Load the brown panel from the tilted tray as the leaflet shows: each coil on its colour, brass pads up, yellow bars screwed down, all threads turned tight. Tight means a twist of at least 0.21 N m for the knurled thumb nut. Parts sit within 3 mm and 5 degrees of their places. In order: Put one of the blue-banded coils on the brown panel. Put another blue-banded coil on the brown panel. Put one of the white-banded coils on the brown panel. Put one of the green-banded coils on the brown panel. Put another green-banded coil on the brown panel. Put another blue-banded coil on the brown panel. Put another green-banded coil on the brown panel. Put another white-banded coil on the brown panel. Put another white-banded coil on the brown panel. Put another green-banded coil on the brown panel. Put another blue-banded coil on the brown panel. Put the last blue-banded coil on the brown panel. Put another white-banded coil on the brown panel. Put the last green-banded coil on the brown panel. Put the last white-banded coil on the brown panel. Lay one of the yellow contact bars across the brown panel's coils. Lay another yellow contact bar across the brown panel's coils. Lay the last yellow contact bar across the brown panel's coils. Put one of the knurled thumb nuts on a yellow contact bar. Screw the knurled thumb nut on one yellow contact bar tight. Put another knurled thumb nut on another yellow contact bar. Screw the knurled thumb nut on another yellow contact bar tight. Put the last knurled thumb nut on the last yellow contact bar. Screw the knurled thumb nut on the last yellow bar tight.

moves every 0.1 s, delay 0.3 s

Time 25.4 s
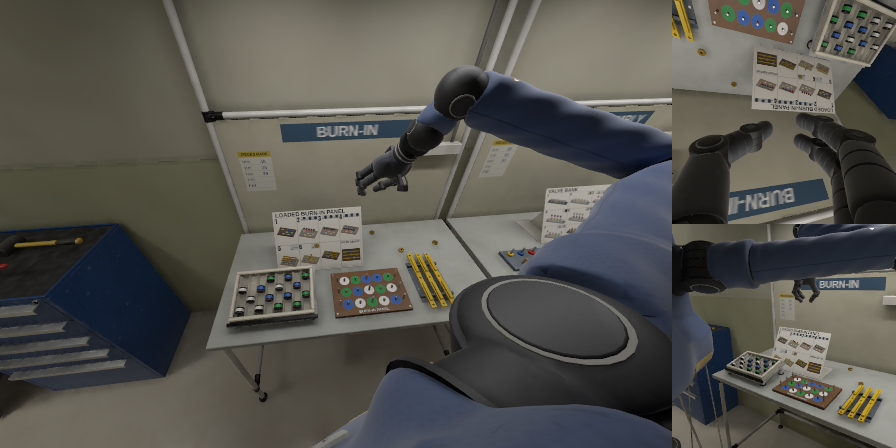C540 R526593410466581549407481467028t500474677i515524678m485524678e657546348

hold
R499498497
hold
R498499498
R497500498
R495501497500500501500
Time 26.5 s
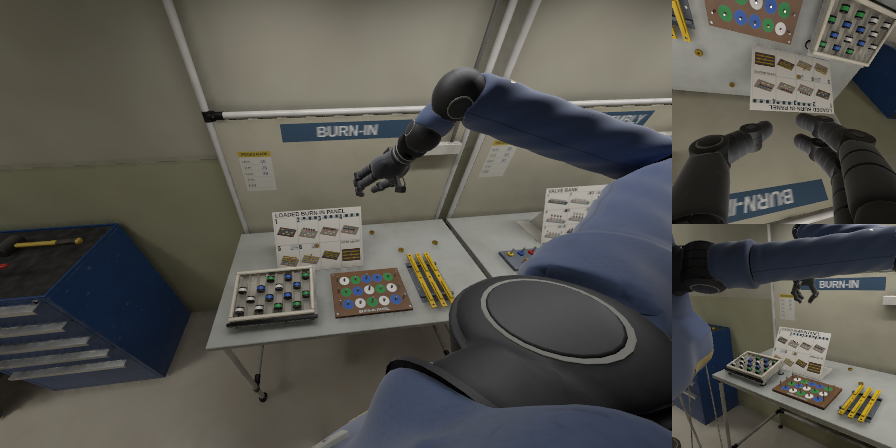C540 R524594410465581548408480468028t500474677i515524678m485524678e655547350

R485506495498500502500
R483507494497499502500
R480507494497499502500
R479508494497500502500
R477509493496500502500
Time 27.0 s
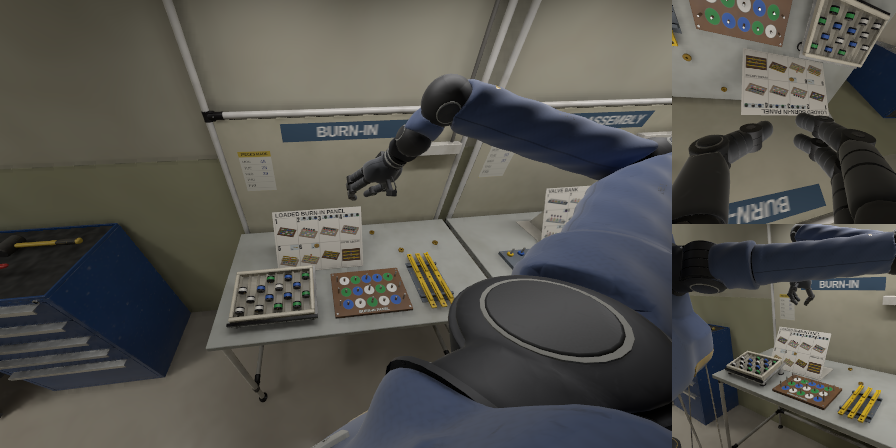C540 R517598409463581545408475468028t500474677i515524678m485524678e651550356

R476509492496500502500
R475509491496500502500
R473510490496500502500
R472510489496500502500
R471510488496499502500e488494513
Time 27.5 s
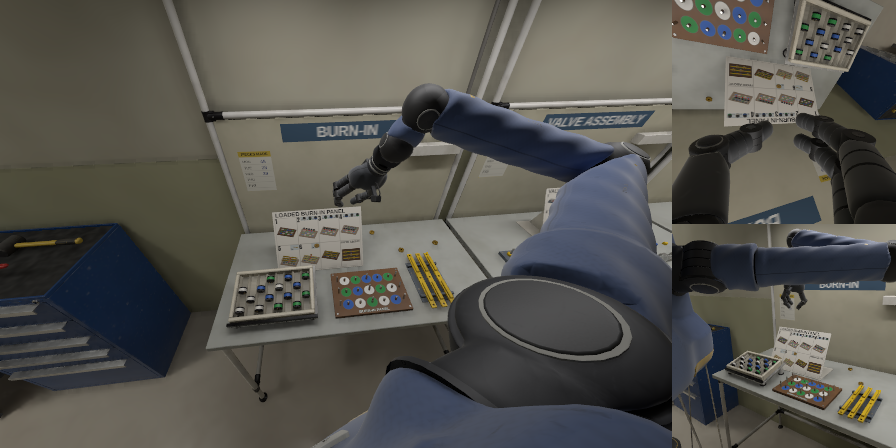C540 R505603406459583539410470470028t500474677i515524678m485524678e642557366

R470510487496499502500e487486512
R465511484496499502500e482489516
R460513481495499502500e474496521
R461512482495499501500e473499521
R466511483495499500500e474501519
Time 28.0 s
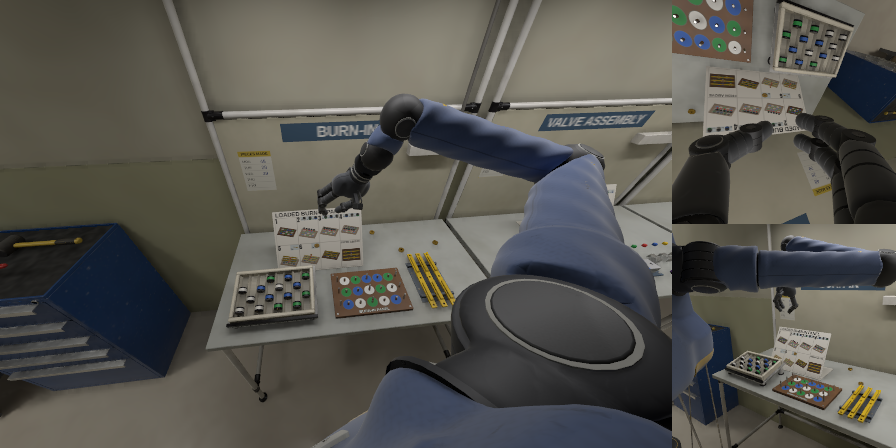C540 R492609401457584533411465472028t500474677i515524678m485524678e631558375

R468510482496499500500e475501517
R469509480496500500500e473501518
R469509479496500500500e472497516
R470510478497499499500e470498517
R469508479497499499500e470494516
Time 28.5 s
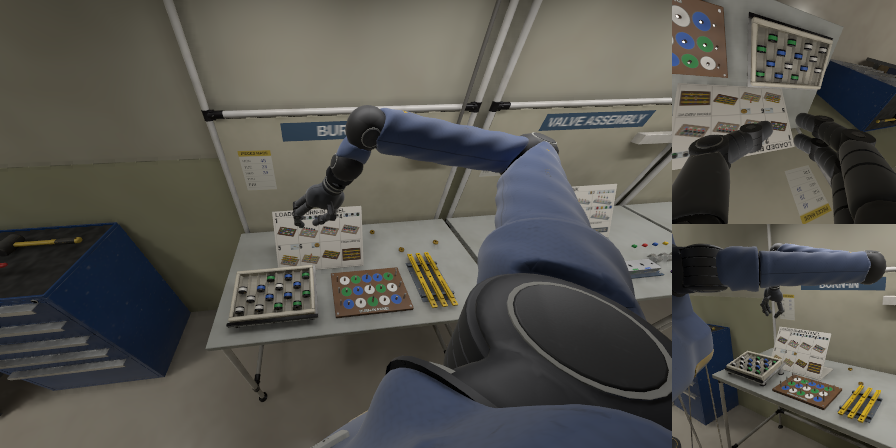C540 R473617391455586525411462473028t500474677i515524678m485524678e613558388

R471511478497499498500e469496516
R472507479498500498500
R474509478498500498500e465491513
R475510478498500498500e466486511
R476508479499500497500e465485510
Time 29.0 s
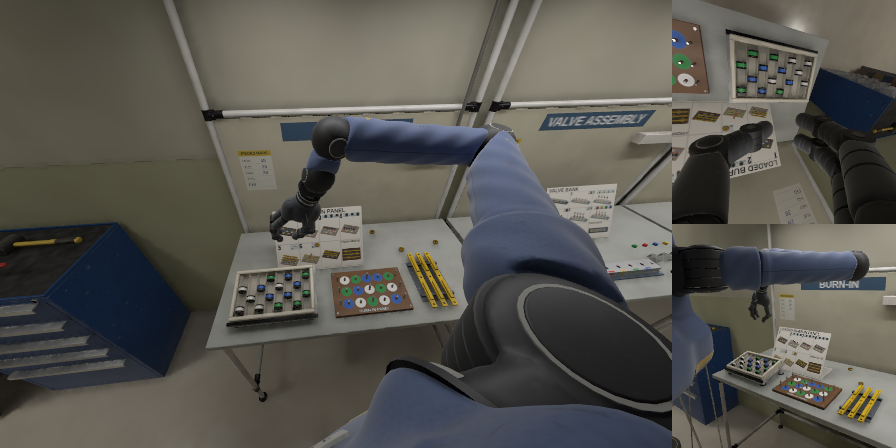C540 R457622381457588520411462475028t500474677i515524678m485524678e592554398

R478509479500500497500e464487510
R480508480500500497500e463485507
R482507481500500496500e463482506
R485511481501500496500e463484504
R486508483502501496500e463481503
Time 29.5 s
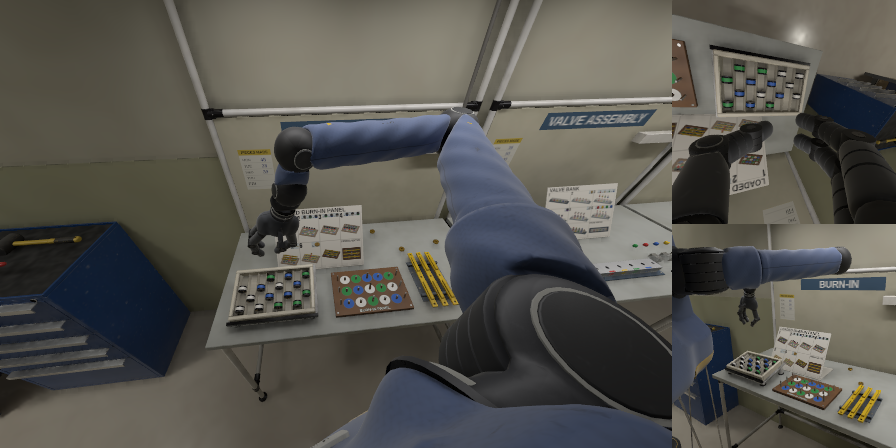C540 R445627370462591518409466476028t500474677i515524678m485524678e570545404

R487508484502501496500e463480501
R488507486503501496500e464480500
R491507488503501496500e466480498
R492507490503501496500e467479496
R493506492504502496500e466479495
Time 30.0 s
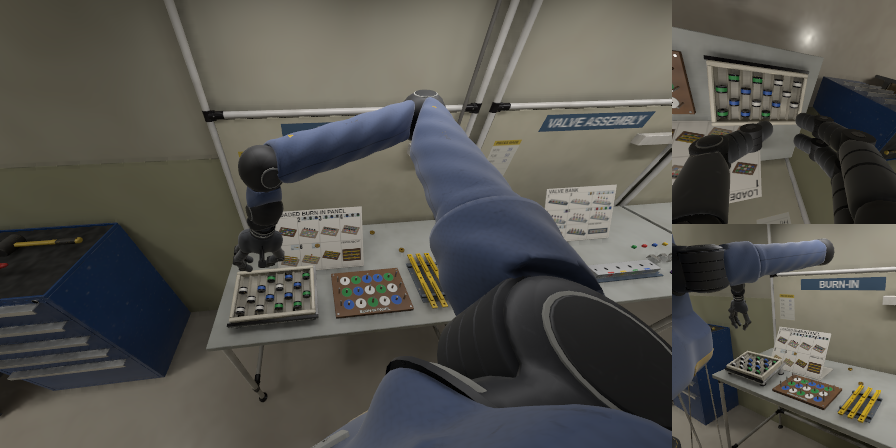C540 R438633362469593521406474476028t500474677i515524678m485524678e547534405

R495506493504502496500e468480494
R496505495505502496500e469479493
R497504497505502497500e469478490
R498504498505502497500e472478490
R499503500506502497500e471479489
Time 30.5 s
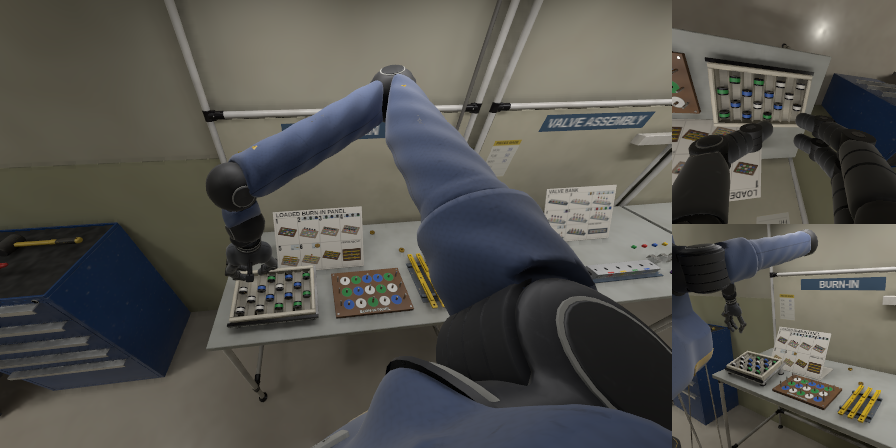C540 R435638359476593528404482478028t500474677i515524678m485524678e527521402

R500502501506502497500e472480488
R500500502506502497500e475480488
R501500504506502497500e476481487
R501500505506503498500e476482486
R501498505506503498500e477483486
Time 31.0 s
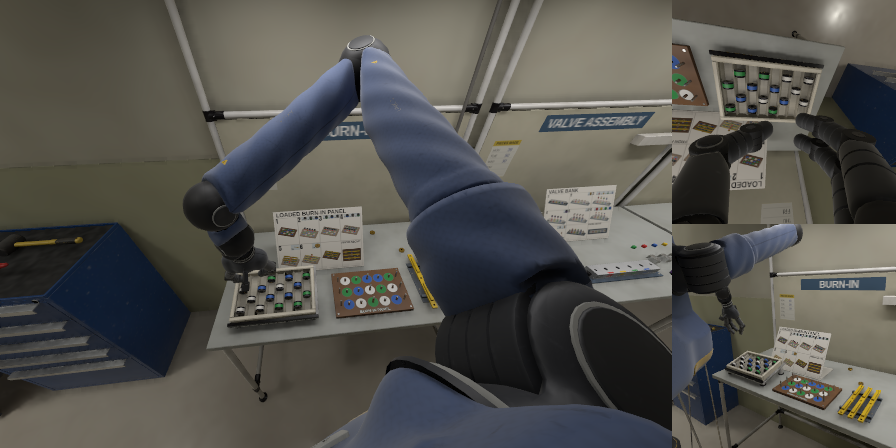C540 R434640360482591538403489480028t500474677i515524678m485524678e511509395

R502497505506502498500e479484486
R502497507506502498500e481485487
R502497507506502499500e483486487
R501496507506502499500e483487487
R502495507506502499500e484488487
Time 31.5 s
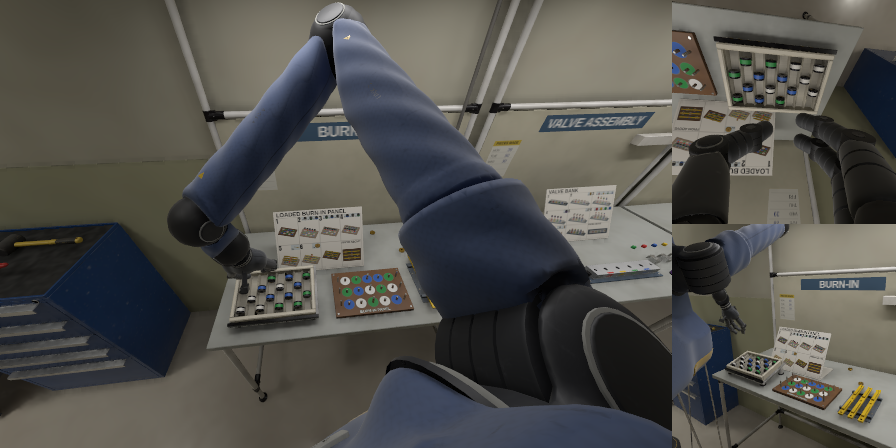C540 R436640364487586549402495483028t500474677i515524678m485524678e498499387

R502495507505502499500e486489488
R502495506505501499500e488490489
R502494506505501499500e490492490
R501495505504501499500e491493491
R501495505504502500500e492494493
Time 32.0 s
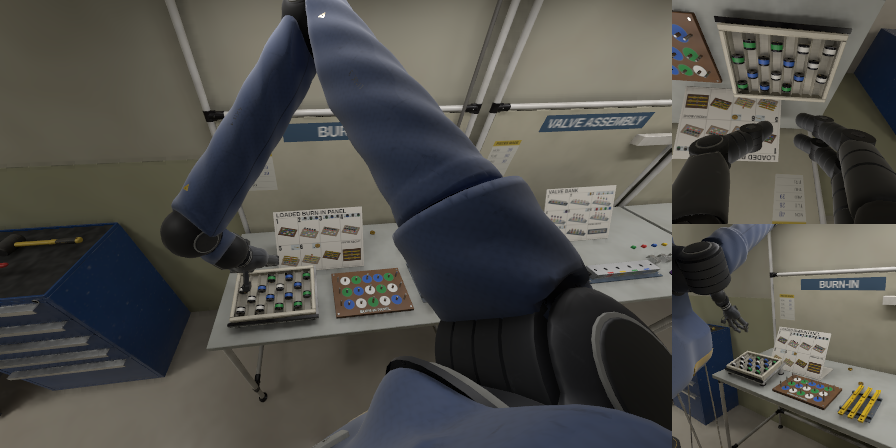C540 R437639370490581557401498486028t500474677i515524678m485524678e489491379

R501495504503501500500e493496493
R501496503503501500500e495496495
R501496503e497498496
R500496502502501499500e497498497
Re498499498
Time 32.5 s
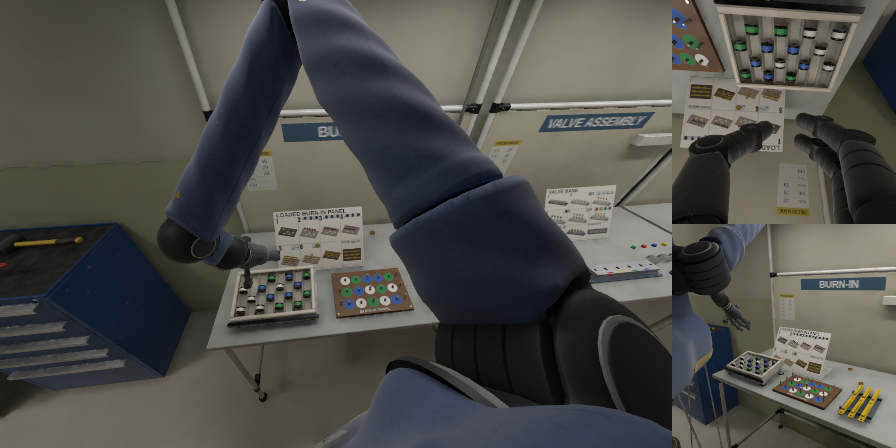C540 R438637373492577563401499488028t500474677i515524678m485524678e484487374

R500498499501500500500
hold
hold
R500508498
R500518498
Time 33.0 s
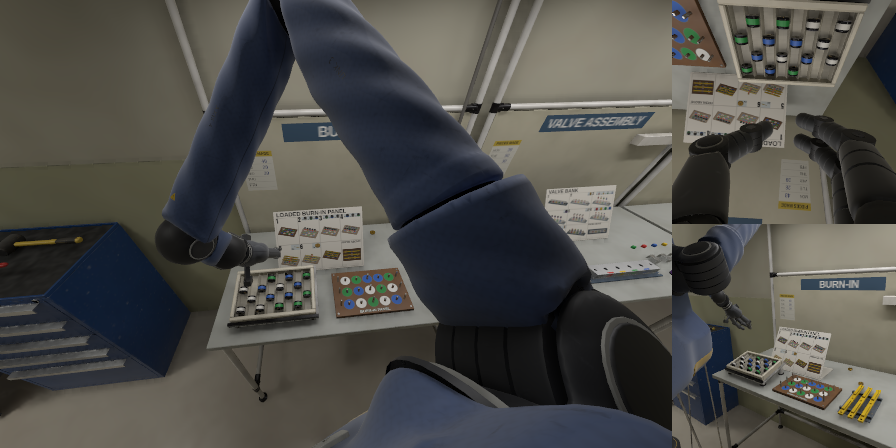C540 R438636375493576565401500489028t500474677i515524678m485524678e483485372

R499528499
R500536498e481533507
R500543498e478540507
R500546498e479544507
R500546498
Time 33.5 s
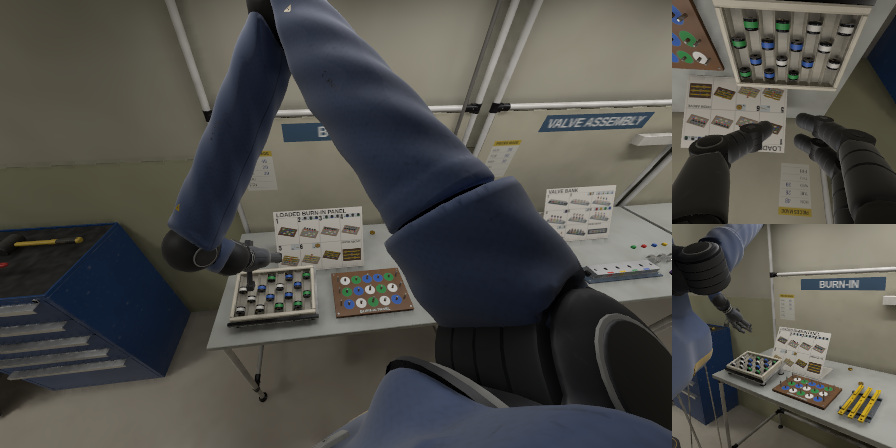C540 R438645375493576565401500489028t500474677i515524678m485524678e476496375

R501543498
R501533498
R501523497e492523502
R500512497e495513500
R499505497e500508502
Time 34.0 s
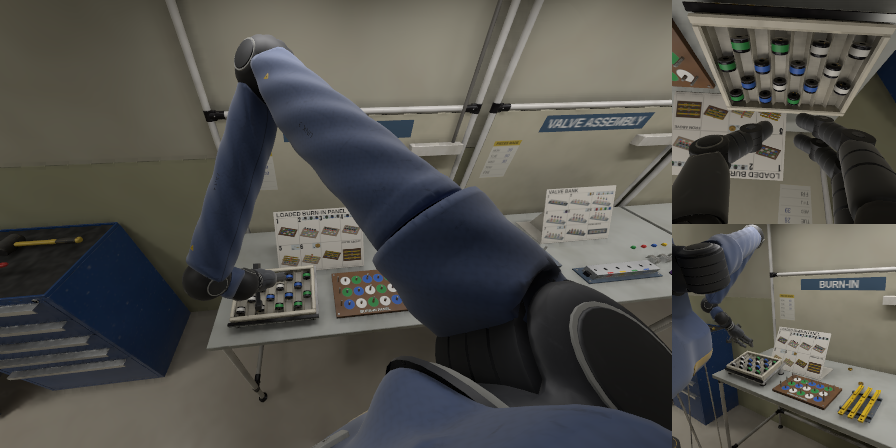C540 R438670375493576565401500489028t500474677i515524678m485524678e466517377

R500502498
R500501499500500500500
R500501499
R500500499
hold
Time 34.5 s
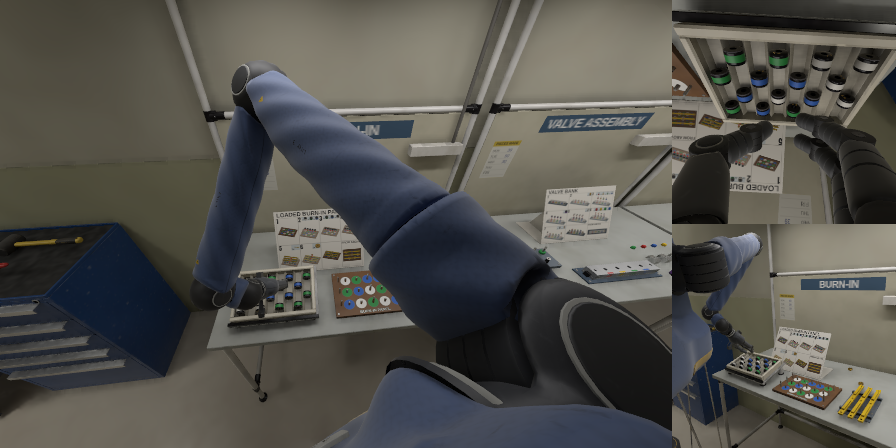C540 R438675375493576565401500489028t500474677i515524678m485524678e464521377

R500499498
hold
hold
R501498500499497498500
R503498501498494496500
R505499502496491493500
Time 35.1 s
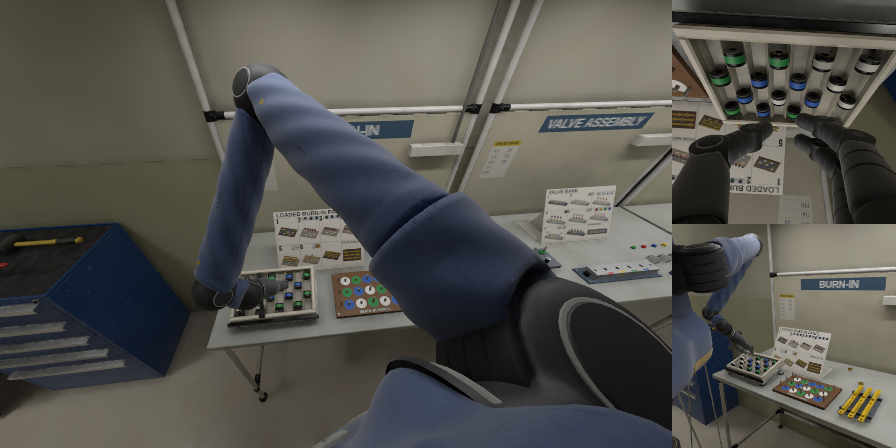C540 R438676375493576565401500489028t500474677i515524678m485524678e464522377

R506500502495489491500e536503523
R507501503494487490500e548509530
R507502504494486489500e554515533
R507501504494485489500e552516529
R506501504494486489500e542511521
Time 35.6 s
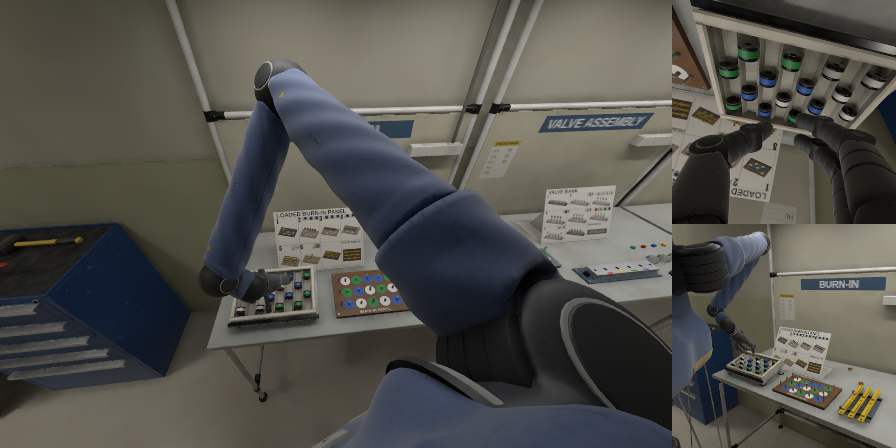C540 R441676376493581558405512472028t500474677i515524678m485524678e478521386

R505501503494486489500e542514520
R506501503494485489500e541515518
R507502504494485489500
R506501504494486489500
R506501503493486489500e528510510
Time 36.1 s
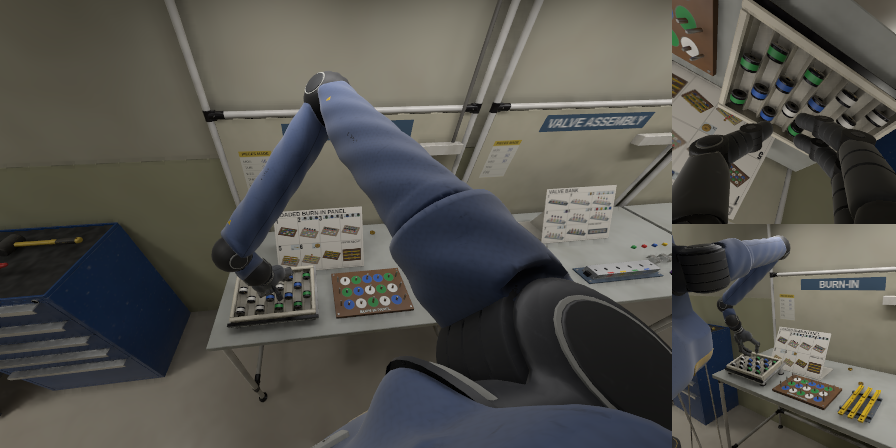C540 R444678379497588547420526445028t500474677i515524678m485524678e500528397

R506501503493486489500e529517511
R507502504494486489500
R506502504494486489500
R505501503494486489500
R505501502494485489500
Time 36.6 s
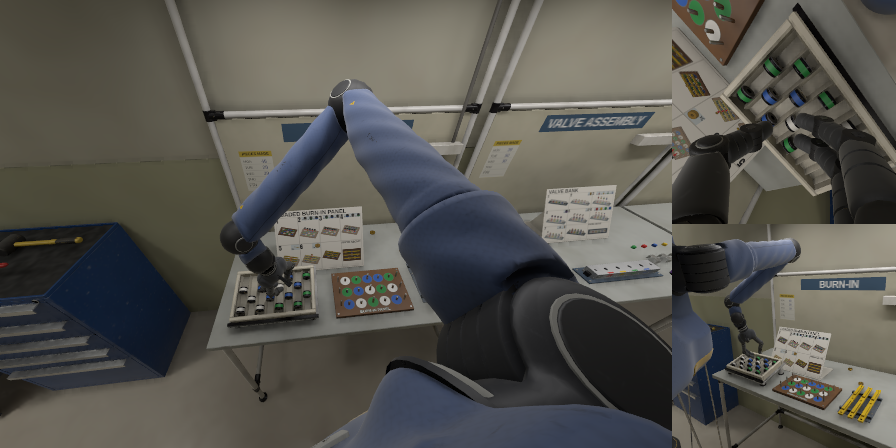C540 R448680381504593537445533424028t500474677i515524678m485524678e510532401

R506501503494485489500
R506502503494486489500
R506502503494486489500e491498497
R506502503494486488500
R506501504494486488500
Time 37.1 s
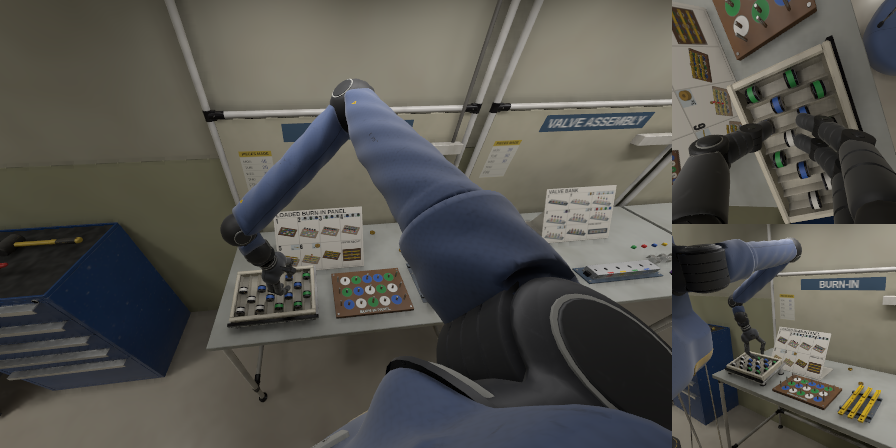C540 R451681384515594529475532409028t500474677i515524678m485524678e510531401

R505501503494486489500
R505502503494486489500
R506502503494486489500
R506502503494486489500
R506502502495486489500
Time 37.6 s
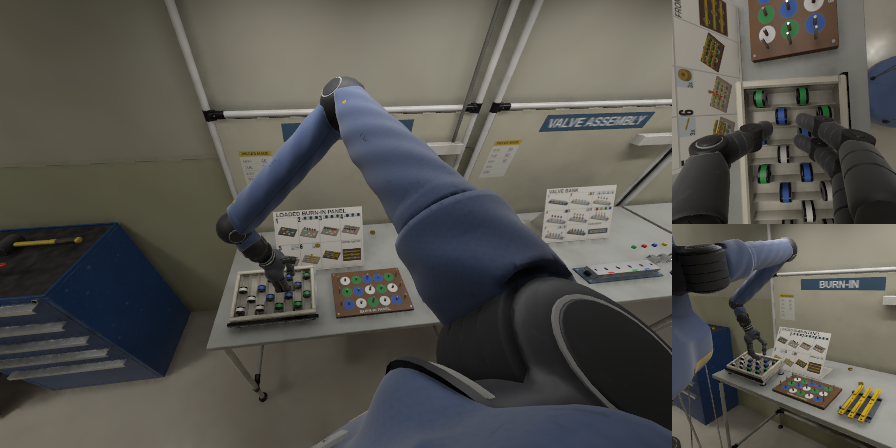C540 R455683386528593524507523403028t500474677i515524678m485524678e503530398

R505502502495486489500
R505501502495487489500e477503492
R504501502496490491500
R502500500497492494500
R502502500
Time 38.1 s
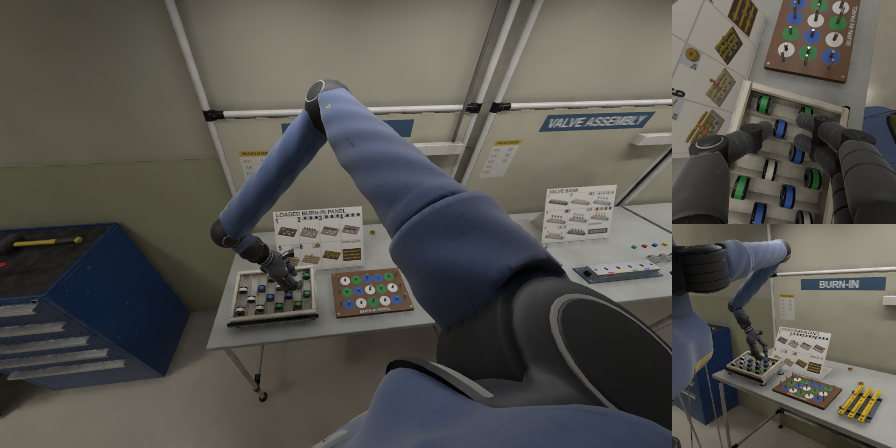C540 R459684388541588524535509407028t500474677i515524678m485524678e494531395

R501502499
R500502498
R499501498
hold
R500500499
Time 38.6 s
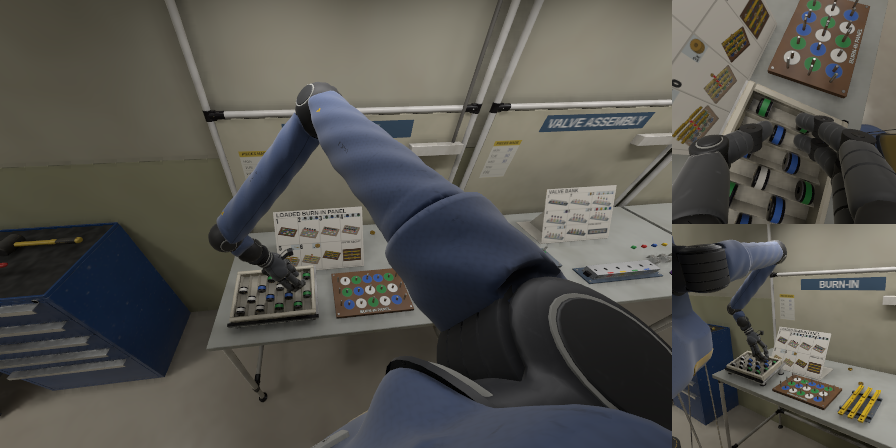C540 R459686389544587524542504409028t500474677i515524678m485524678e491532394

hold
hold
hold
R499509501
R498519504
R499521504
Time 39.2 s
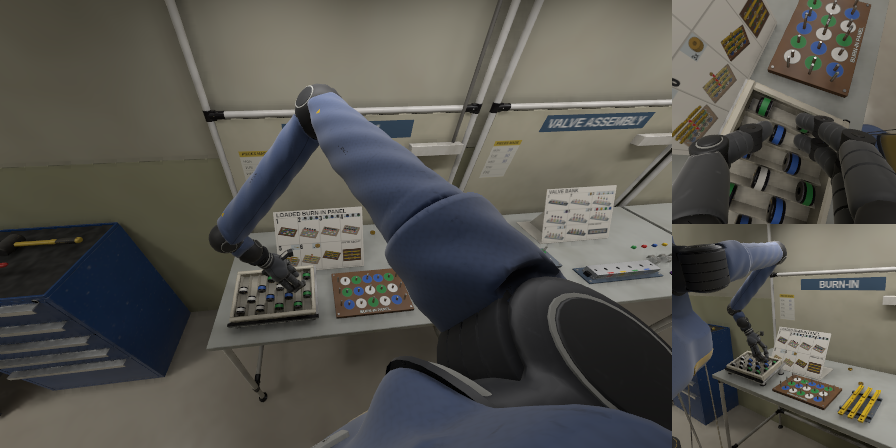C540 R460687389544587524542504409028t500474677i515524678m485524678e491533394

R499517503t500504500i500496500m500496500
R500512502t500505500i500495500m500495500
R501507500t500505500i500495500m500495500
R500502499501499500500t500505500i500495500m500495500
Rt500503499i500498499m500498499
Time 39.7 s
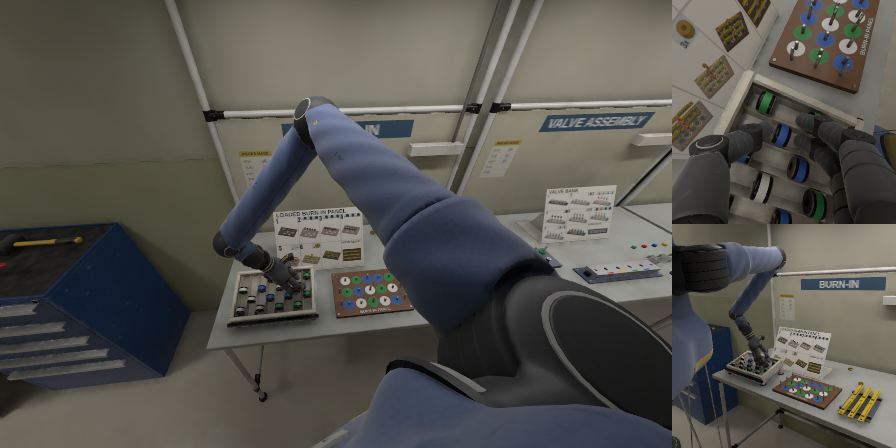C540 R459696391544587524542504409024t500476677i515523678m485523678e489541394

Rt500505497i500497498m500495498
Rt500508496i500495498m500493497
hold
Rt500507498m500492497
R500497499m500491497
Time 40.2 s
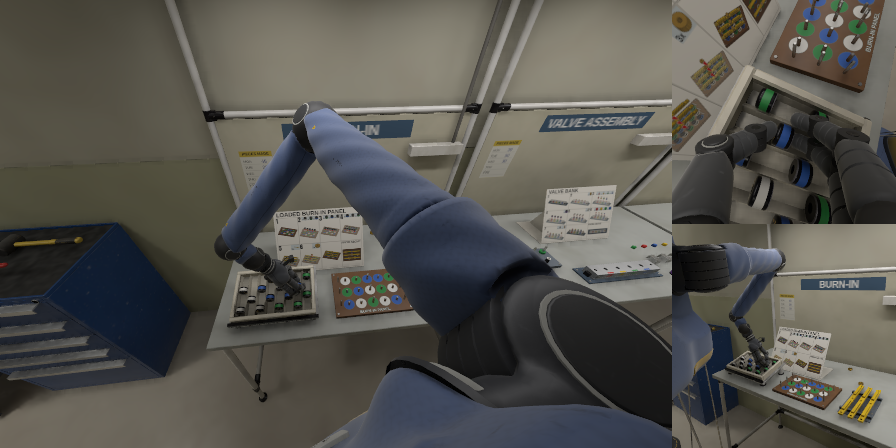C540 R459698392544586525543505410015t500481676i515517677m485520678e488541394

R500489497e502491500
R501479495i500499500m500490497e504484500
R504469494502500503500e513475502
R509463497504500505500
R520463507505500507500
